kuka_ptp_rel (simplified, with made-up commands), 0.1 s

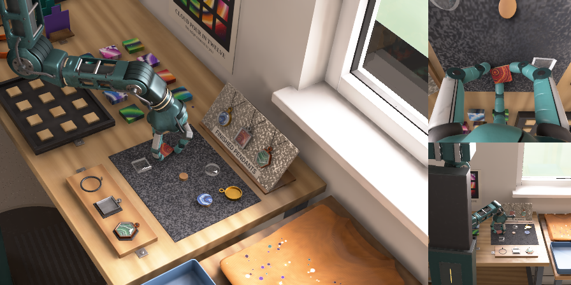R joints 39 -4 101 14 -59 159, 361 -199 16, 1 0 -100, -93 36 0, 42, tips 0 -29 153, 25 15 153, -25 15 153. Torso joints 759. Base. Camera -185 -1383 1300, 36 62 -69, 90 -44 7

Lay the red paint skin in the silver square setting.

PTP_REL {A1 0.00, A2 -0.04, A3 0.06, A4 0.00, A5 0.00, A6 0.00}
GRIP(25.8)
SET_thumb({thumb_x 0.0, thumb_y 1.2, thumb_z -0.3})
